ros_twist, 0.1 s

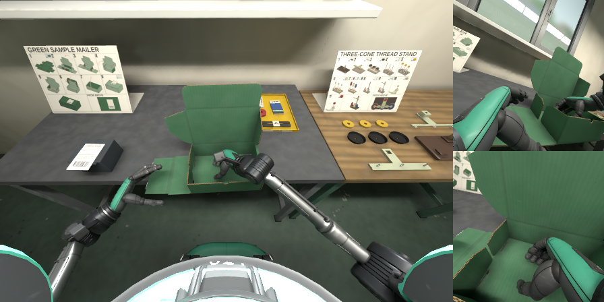R 408 38 810, -7 53 -85, 100 4 -5, 44, tips 15 17 124, 21 76 125, 5 76 126, -12 77 122, -27 79 109. L 336 225 836, 30 -90 -31, -90 -15 -42, 96, tips 15 12 123, 21 -105 124, 4 -106 125, -13 -107 122, -28 -103 103. Base. Head 0 47. Camera 122 0 1305, 60 0 -80, 0 -100 0

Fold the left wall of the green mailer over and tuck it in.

right_twist: {linear: {x: 0.000, y: 0.000, z: 0.000}, angular: {x: 0.00, y: 0.00, z: 0.00}}
right_gripper: {position: 0.044}
right_thumb: {thumb_x: 0.000, thumb_y: 0.000, thumb_z: 0.000}
right_index: {index_x: 0.000, index_y: 0.000, index_z: 0.000}
right_middle: {middle_x: 0.000, middle_y: 0.000, middle_z: 0.000}
right_ring: {ring_x: 0.000, ring_y: 0.000, ring_z: 0.000}
right_little: {little_x: 0.000, little_y: 0.000, little_z: 0.000}
left_twist: {linear: {x: -0.009, y: 0.074, z: -0.035}, angular: {x: 0.14, y: -0.61, z: 0.23}}
left_gripper: {position: 0.096}
left_thumb: {thumb_x: 0.000, thumb_y: 0.000, thumb_z: 0.000}
left_index: {index_x: 0.000, index_y: 0.000, index_z: 0.000}
left_middle: {middle_x: 0.000, middle_y: 0.000, middle_z: 0.000}
left_ring: {ring_x: 0.000, ring_y: 0.000, ring_z: 0.000}
left_little: {little_x: 0.000, little_y: 0.000, little_z: 0.000}
cmd_vel: {linear: {x: 0.000, y: 0.000}, angular: {z: 0.00}}
head: {pan: 0.00, tilt: 0.00}
